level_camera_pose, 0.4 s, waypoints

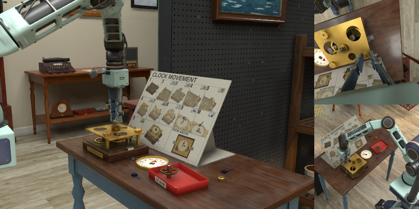R -152 287 1226, 1 100 2, -61 -2 80, 24. Base. Camera 395, 0 19 98, 100 -1 0
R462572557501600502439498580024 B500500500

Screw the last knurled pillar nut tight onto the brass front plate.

R463572557500600502439499580019
